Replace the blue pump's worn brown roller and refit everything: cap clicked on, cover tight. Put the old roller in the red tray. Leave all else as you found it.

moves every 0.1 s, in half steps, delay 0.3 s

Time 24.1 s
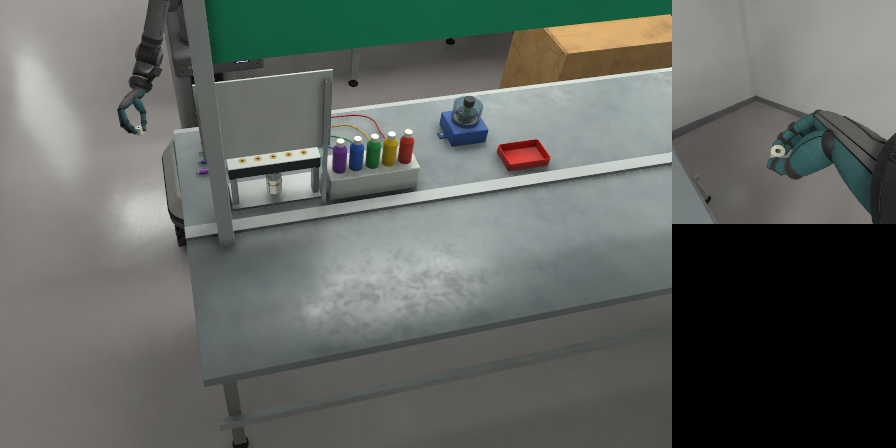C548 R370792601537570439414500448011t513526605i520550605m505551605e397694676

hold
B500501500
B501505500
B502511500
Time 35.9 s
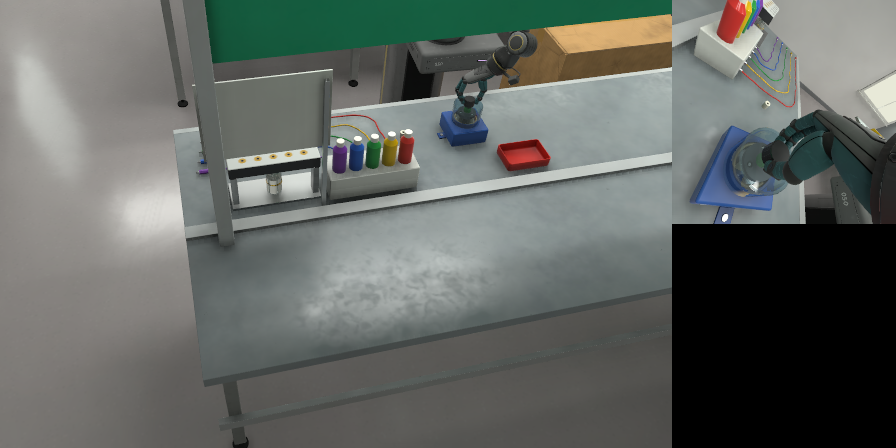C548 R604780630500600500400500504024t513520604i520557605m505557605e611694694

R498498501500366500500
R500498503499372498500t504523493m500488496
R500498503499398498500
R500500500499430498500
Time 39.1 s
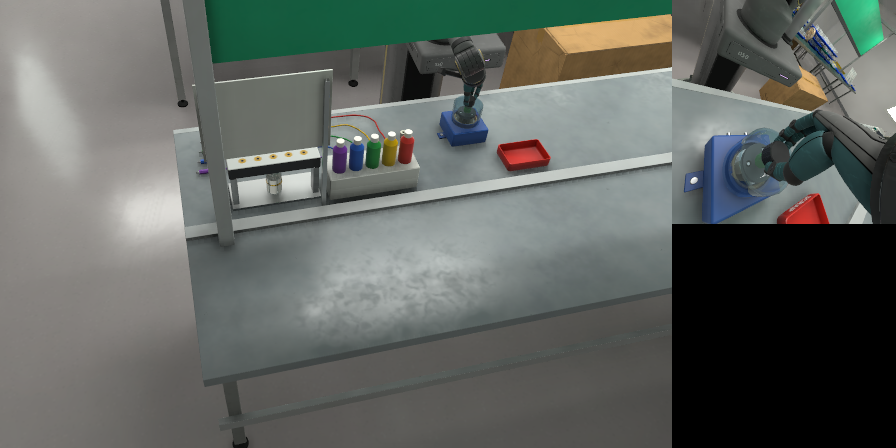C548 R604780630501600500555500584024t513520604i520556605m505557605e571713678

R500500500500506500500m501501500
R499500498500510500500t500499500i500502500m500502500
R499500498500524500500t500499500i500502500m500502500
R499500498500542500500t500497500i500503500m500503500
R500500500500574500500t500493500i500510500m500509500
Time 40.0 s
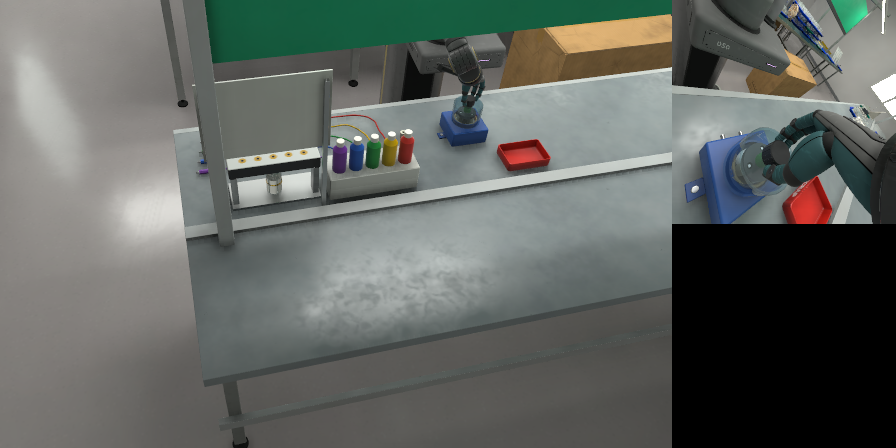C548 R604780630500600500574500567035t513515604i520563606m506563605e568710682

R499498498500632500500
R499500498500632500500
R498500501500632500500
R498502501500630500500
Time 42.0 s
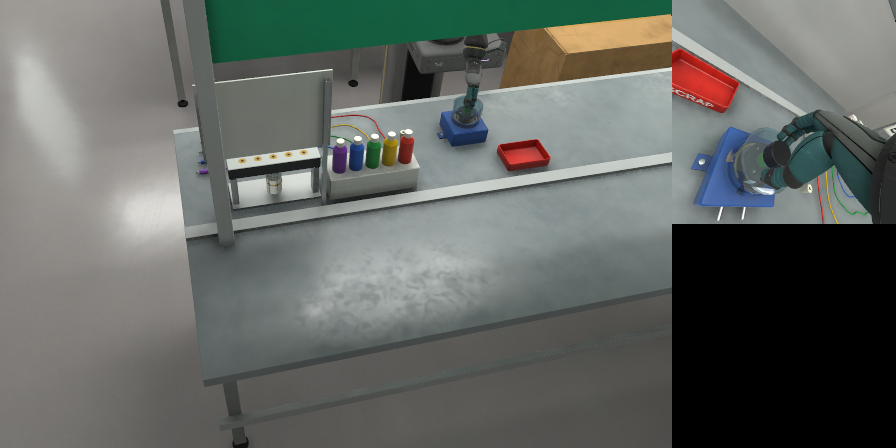C548 R604780630500600501476501403044t513511604i520568606m506567605e598683715

R500500500500628500500
R500500500500630500500
R500502500500630500500
R501502502503630500500
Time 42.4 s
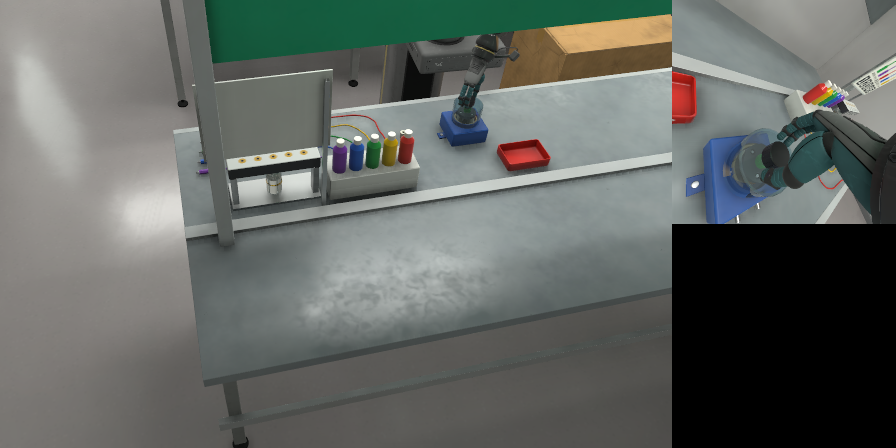C548 R604780629501600500432501427044t513511604i520568606m506567605e604684710

R501502502503630500500
R500500500502630499500
R500500500502628499500
R500500500502598499500
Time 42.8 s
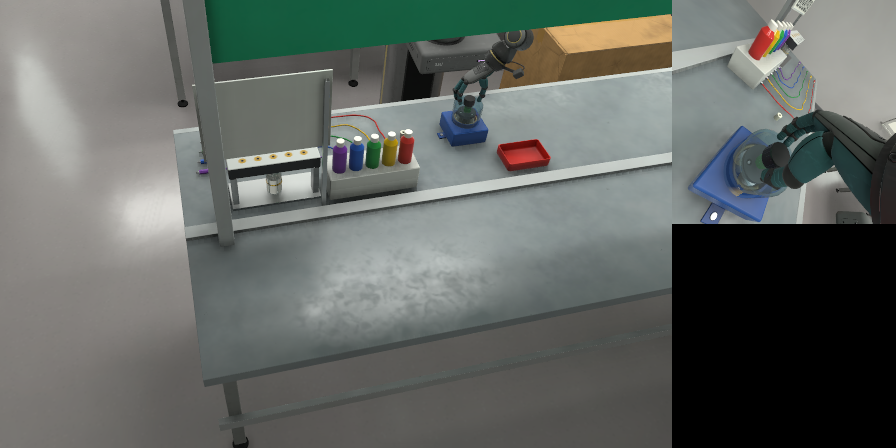C548 R604780630500600499400500497044t513511604i520568606m506567605e612691698

R500500500502556499500
hold
hold
hold
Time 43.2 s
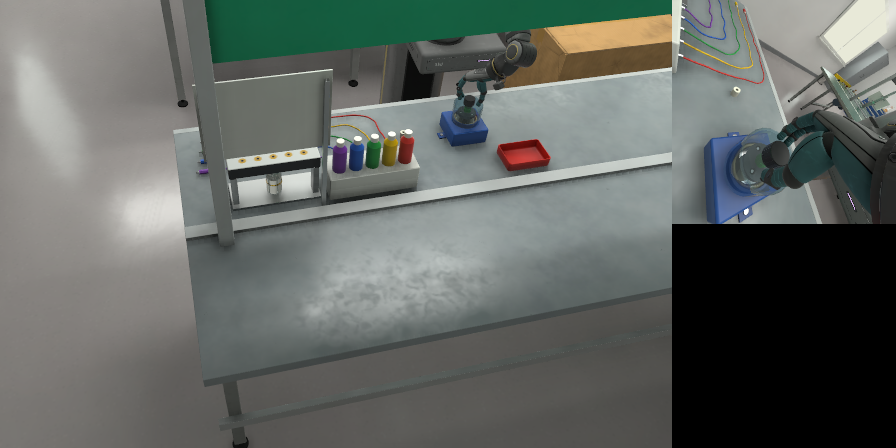C548 R604780630500600500425500566044t513511604i520568606m506567605e615701686

R497500500500496500500t500504500i500495500m500496500
R499500498500494500500t500510500i500490500m500490500
R499500498500492500500t500512500i500487500m500488500
R499500498500490500500t500511500i500488500m500488500
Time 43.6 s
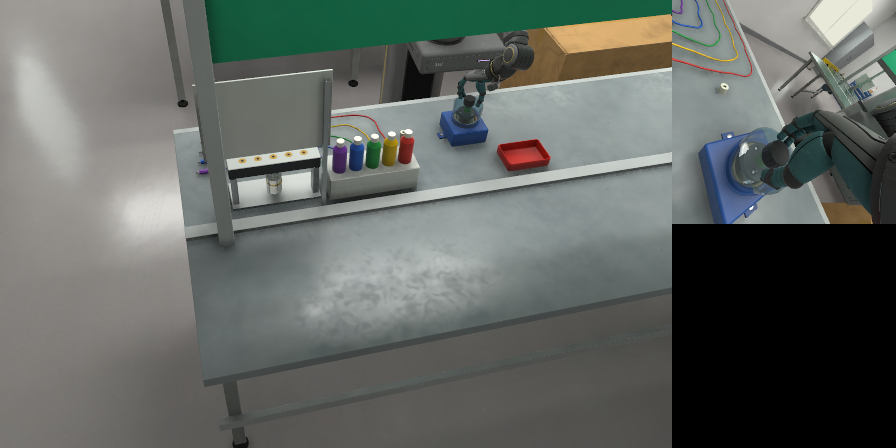C548 R604780630501600500431500572043t513511604i520567606m506567605e615703684

R500500500500478500500t500505500i499497499m500499499
R500500500500458500500t501508498i499494498m499496498
R499500498500424500500t501517495i498490497m499492496
R499500498500396500500t501523492i498486496m499488495
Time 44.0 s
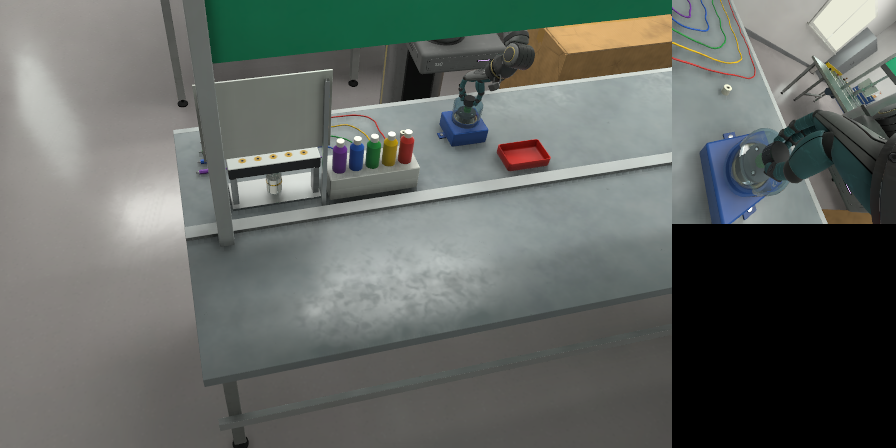C548 R604780630500600500427500569026t513519605i521557607m506558607e615702685

R499498498500378500500
R500498500500372500500t502524492i498485496m500487496
R500498500500370500500
R500498500500370500500
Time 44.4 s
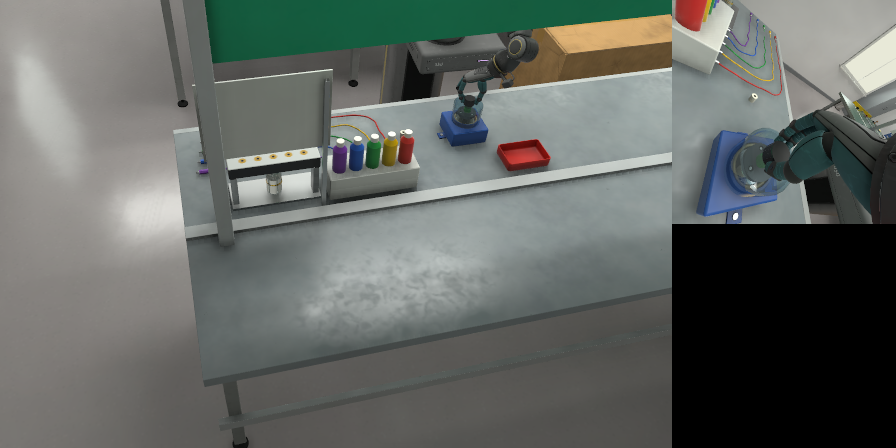C548 R604780630500600500404500529024t513521604i520557606m504557605e615697691

R500498500499370498500
R500498500499372498500
R500498500499380498500
R500498500500390500500t500525491
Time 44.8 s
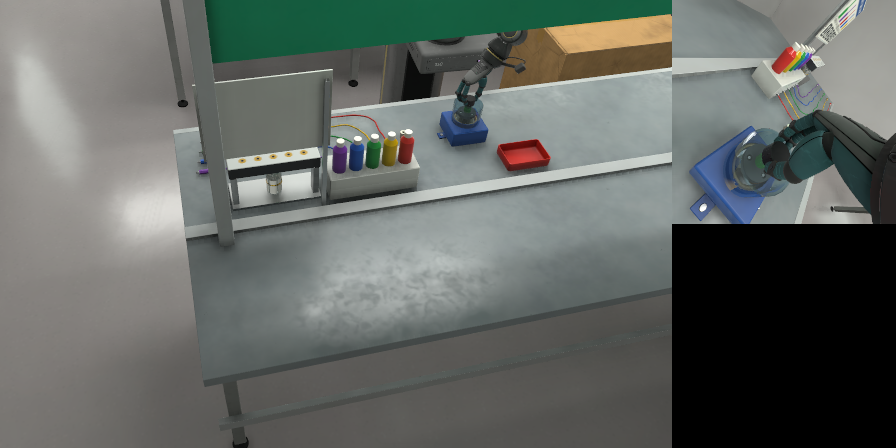C548 R604780630500600501412500452023t514520605i520556606m504556606e610688704

R501500502500408500500
R500500500499432498500
R500500500499452498500
R500500500500462500500
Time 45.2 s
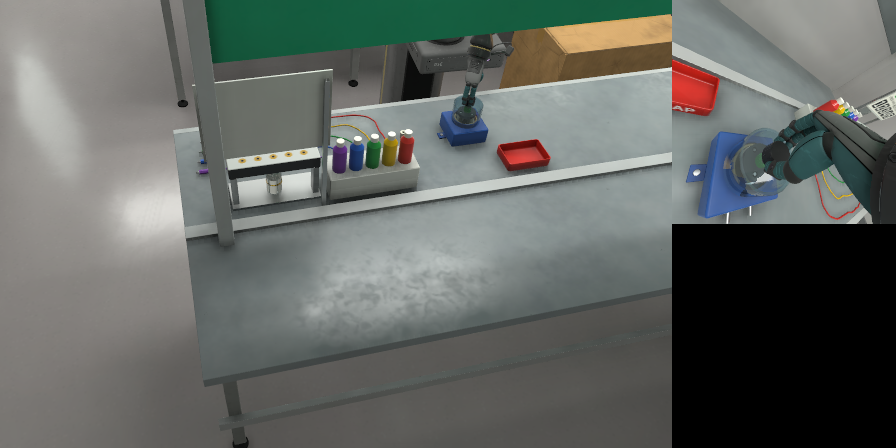C548 R604779630500600501466501406023t513521604i520557606m504557606e601683714

R499500498502466499500
R499500498502466499500
R499500498502466499500
R499500498502464499500
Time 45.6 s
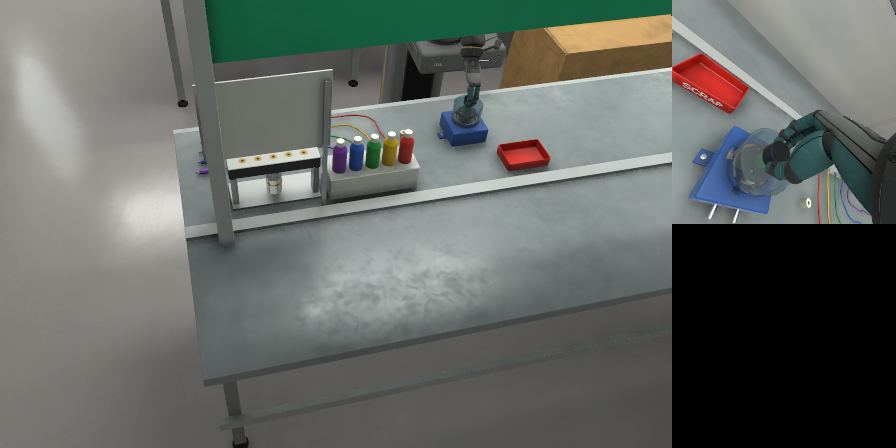C548 R604779630500600500497500400023t513521604i520557606m504557606e598682716

R499500498502454499500e464504487
R499500498500442497500
R499498498501434494500
R500498497501424494500t500523492i497484494m500487494
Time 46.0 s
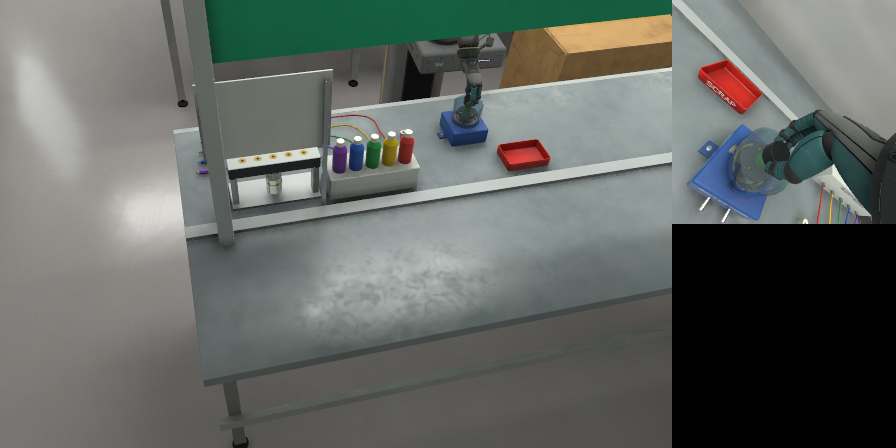C548 R604779630499600500518500402023t513521604i521557606m504557606e595683716

R500498497502404496500
R500498497500386497500
R499498498500374497500
R499498498500372497500t500524492i499486496m501488496
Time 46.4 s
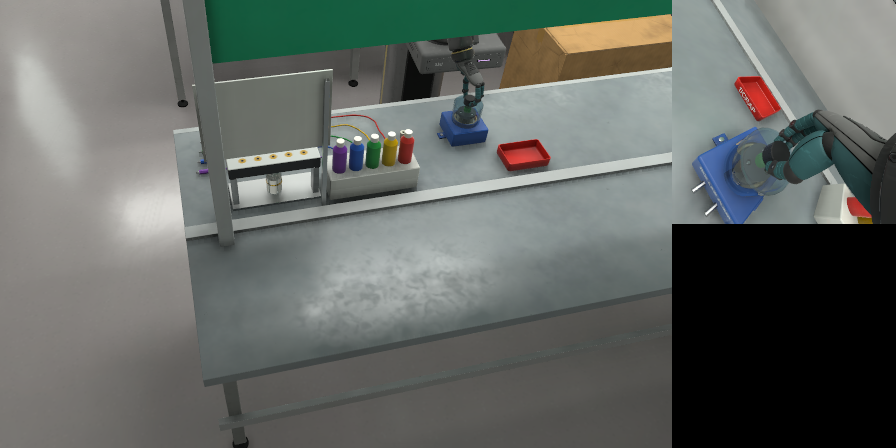C548 R604779630499600500557500418023t513521604i520557606m504557606e587684712

R499498498502370499500
R499496498502370499500
R499496498503370500500
R499494498503370500500
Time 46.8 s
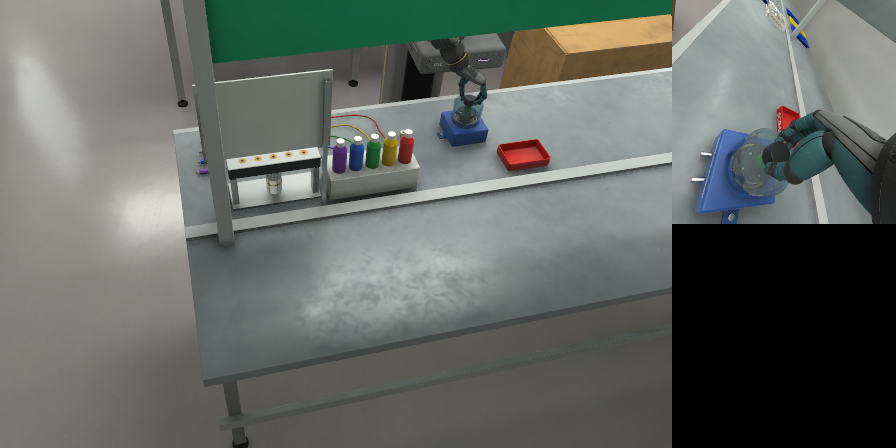C548 R604779630500600499598500478023t513520604i521556606m505557605e576691701

R499494498503370500500
R499492498503388500500
R502494499503428500500
hold
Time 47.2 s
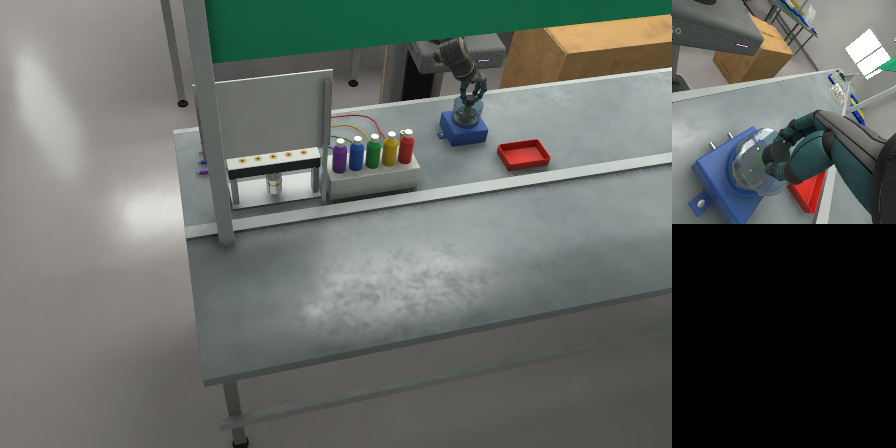C548 R604779630500600499584501554023t511521604i521556606m506557606e572702687

R500498500t504524492m499487495
hold
R500500500502500499500
hold
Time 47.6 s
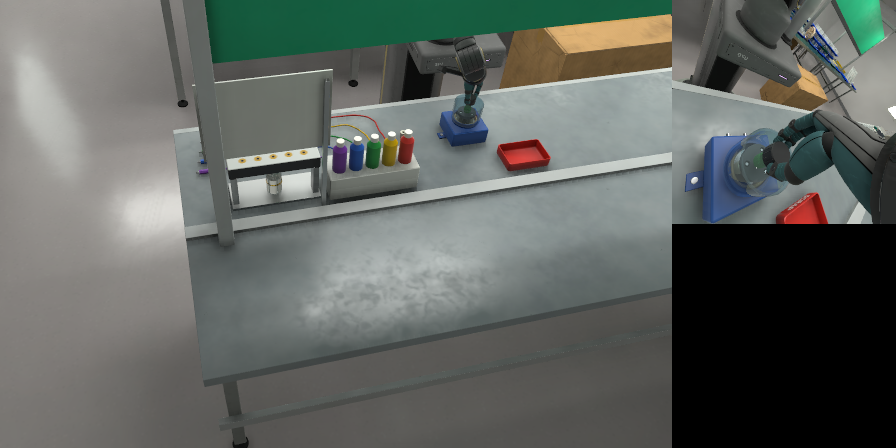C548 R604778630500600500555500583023t511521604i521556606m506557606e576709679

hold
R500482500t504522493i497487496m500488495
R500460500t503520494i497488496m500489495
R502432503498504501500t503518495i497489497m500491496
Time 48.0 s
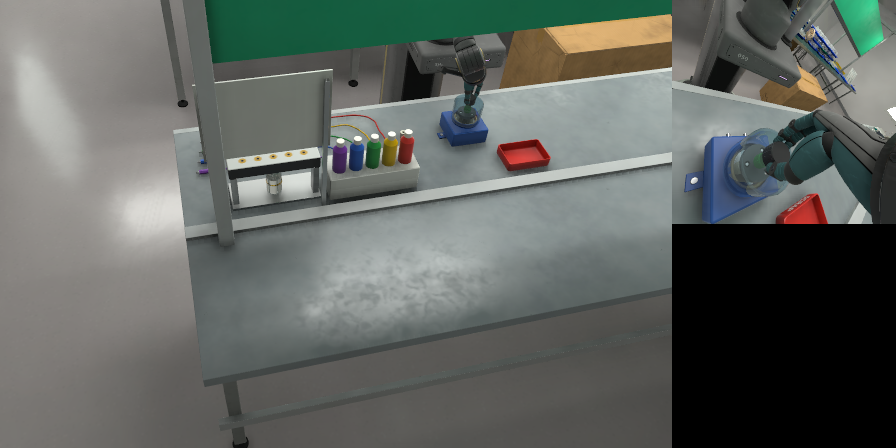C548 R604778630501600500555499584023t511520604i521556606m505557606e576709679

R512418506500512500500t502517496i498490497m500492497
R538426516500538500500t502516496
R568448528500568500500t502515496i498491498m500493498
R590472539500590500500
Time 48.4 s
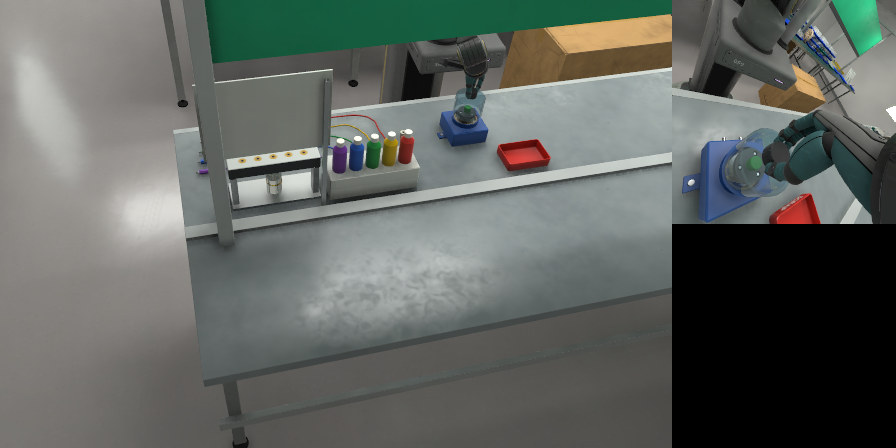C548 R604771630500600500556500583024t512520604i520556606m506557605e577707680

R599488541502600499500t502514497
R602502541502604499500m500493498
R602516541502602499500m500494498
R595544539502598499500i499492498
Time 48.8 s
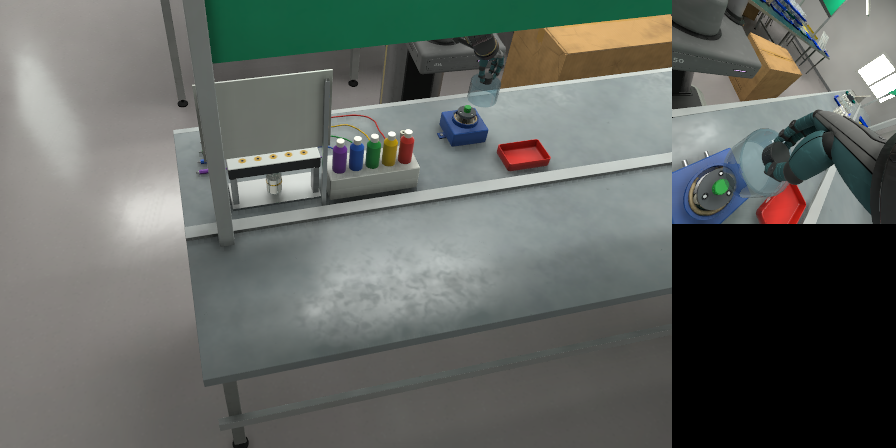C548 R616762634500600499584501555024t513519604i520556606m506557606e578697689

R584574535499586498500
R556606525499560498500
R528622513500532500500
R509614505500512500500
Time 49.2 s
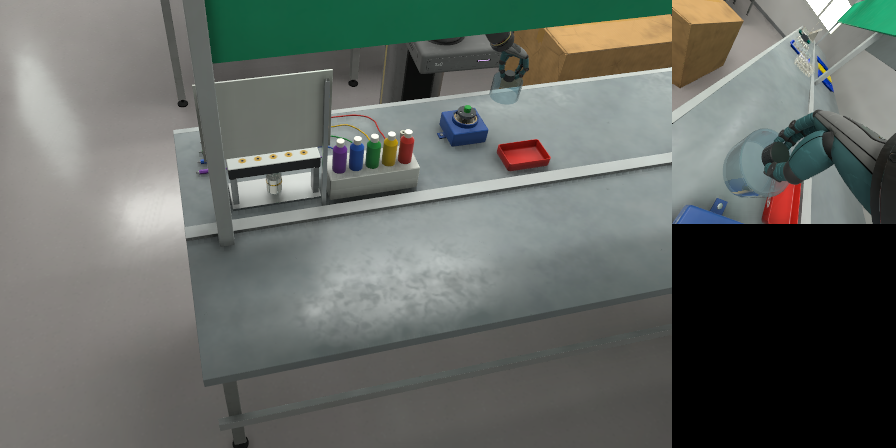C548 R634766641500600501600500498025t513519605i520556606m506556606e586687705

R501594502
R500564500
R500538500
hold
